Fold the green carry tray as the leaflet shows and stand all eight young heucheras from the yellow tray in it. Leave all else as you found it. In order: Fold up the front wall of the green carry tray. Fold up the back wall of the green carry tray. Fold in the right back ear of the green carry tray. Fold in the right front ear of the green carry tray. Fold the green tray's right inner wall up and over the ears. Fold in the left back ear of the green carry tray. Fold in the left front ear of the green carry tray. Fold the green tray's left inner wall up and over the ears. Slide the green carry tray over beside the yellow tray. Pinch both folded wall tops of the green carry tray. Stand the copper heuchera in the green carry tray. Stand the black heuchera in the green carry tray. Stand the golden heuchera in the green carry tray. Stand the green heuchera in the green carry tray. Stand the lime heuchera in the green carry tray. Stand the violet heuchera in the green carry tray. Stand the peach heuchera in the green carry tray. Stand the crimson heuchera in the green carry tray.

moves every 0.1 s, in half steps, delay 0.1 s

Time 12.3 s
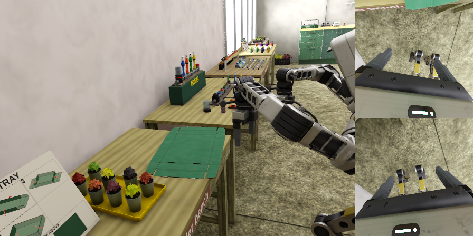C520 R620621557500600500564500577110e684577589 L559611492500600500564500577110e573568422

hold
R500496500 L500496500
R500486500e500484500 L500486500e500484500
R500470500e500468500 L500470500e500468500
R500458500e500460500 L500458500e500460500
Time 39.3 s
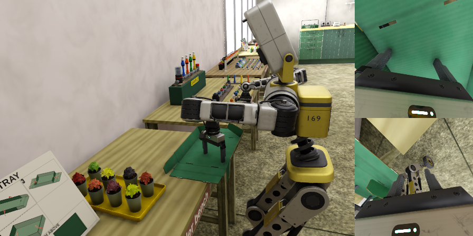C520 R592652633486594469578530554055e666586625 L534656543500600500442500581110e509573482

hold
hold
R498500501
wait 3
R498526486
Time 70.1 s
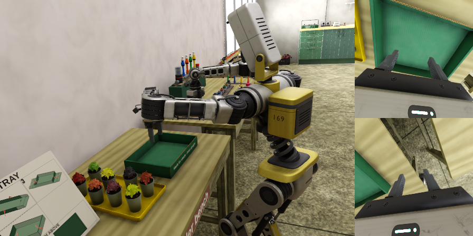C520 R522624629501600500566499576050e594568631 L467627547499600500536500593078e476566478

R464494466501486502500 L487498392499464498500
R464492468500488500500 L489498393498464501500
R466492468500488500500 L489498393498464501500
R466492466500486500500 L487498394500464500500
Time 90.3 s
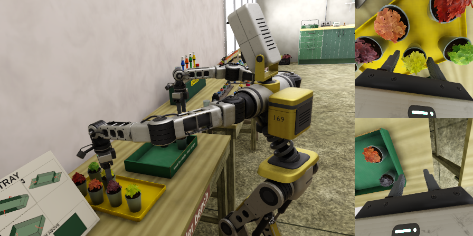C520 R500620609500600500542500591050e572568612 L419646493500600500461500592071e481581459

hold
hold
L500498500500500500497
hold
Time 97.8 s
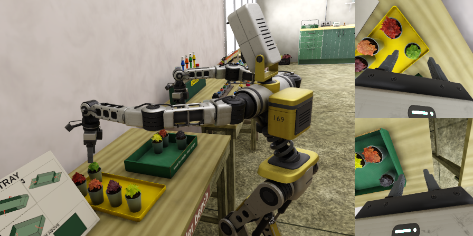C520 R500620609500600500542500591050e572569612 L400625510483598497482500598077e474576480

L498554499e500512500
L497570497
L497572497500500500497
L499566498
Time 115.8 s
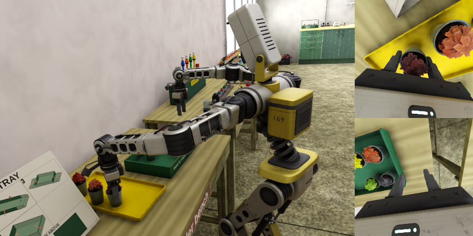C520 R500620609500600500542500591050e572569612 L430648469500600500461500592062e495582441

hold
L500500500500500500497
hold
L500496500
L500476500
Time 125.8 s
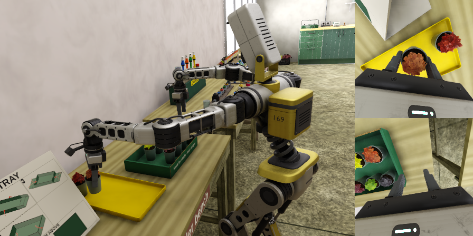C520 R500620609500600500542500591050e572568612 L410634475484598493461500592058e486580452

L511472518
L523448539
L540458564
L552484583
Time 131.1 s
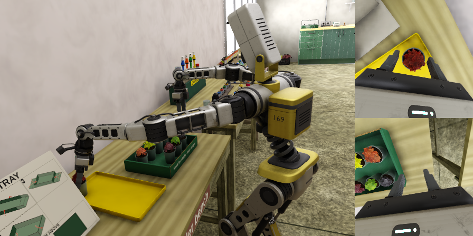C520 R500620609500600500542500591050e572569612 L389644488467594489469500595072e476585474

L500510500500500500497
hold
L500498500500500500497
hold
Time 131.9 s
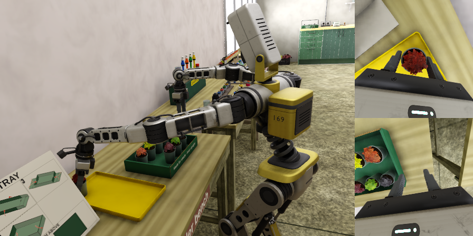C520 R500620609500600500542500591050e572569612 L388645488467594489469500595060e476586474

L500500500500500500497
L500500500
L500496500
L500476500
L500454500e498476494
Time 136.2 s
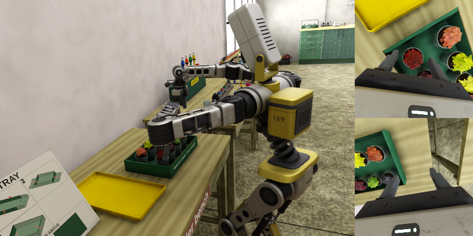C520 R500614609500600500542500591090e572566611 L472633524469594487461500592078e481581460

R500488500 L483422476501510489500
R499494498 L470438458503516482500
L463458448504518478500
L460470445506522476500
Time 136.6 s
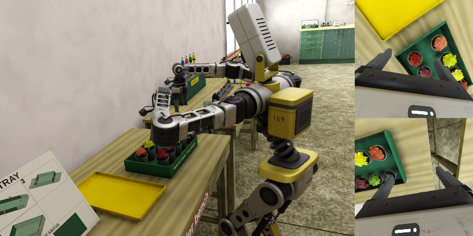C520 R500612609500600500542500591110e572565610 L467620518477597491469501595110e485579453

L459476443506522476500
L461476442504522478500
L465478449505520480500
L470482458503516482500
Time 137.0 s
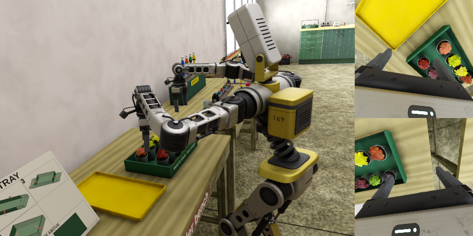C520 R500612609500600500542500591110e572565610 L459614505494600498485501599110e492579444

L483490476502510491500
hold
L500500500
hold
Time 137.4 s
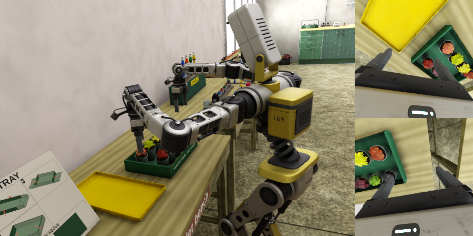C520 R500612609500600500542500591110e572565610 L456612501500600500491500600110e493579443

hold
hold
hold
hold
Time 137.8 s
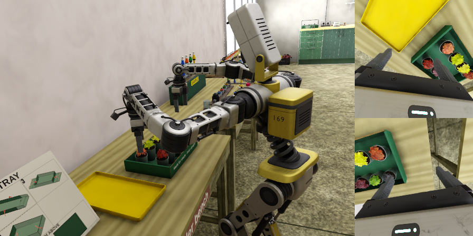C520 R500612609500600500542500591110e572565610 L456612501500600500491500600110e493579443

hold
hold
hold
hold
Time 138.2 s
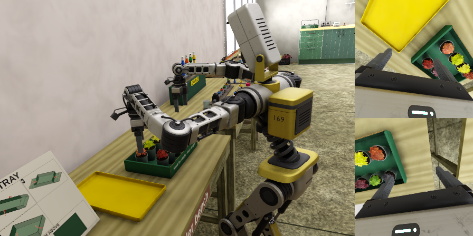C520 R500612609500600500542500591110e572565610 L456612501500600500491500600110e493579443

done
